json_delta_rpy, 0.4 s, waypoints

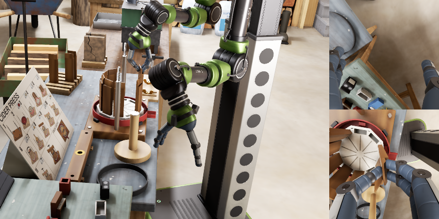R 285 -144 237, -9 0 -100, -99 12 9, 1, tips 0 -9 145, 12 9 146, -12 9 147. L 355 453 211, 0 0 -100, -50 86 0, 126, tips 0 75 145, 12 -74 147, -12 -74 147. Base. Camera 838 1478 905, -34 -83 -44, -93 35 8

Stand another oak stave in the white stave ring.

{"right": {"position": {"x": 3.6, "y": 7.7, "z": -3.6}, "rotation": {"roll": 0.9, "pitch": -0.1, "yaw": 2.9}, "grip": 0.00, "thumb": {"thumb_x": 0.0, "thumb_y": 23.6, "thumb_z": -13.2}, "index": {"index_x": 0.0, "index_y": -18.8, "index_z": -9.8}, "middle": {"middle_x": 0.0, "middle_y": -19.9, "middle_z": -9.9}}, "left": {"position": {"x": -0.1, "y": -0.3, "z": 0.1}}, "base": {"forward": 0.2, "left": 0.2, "turn_left": 0.1}}
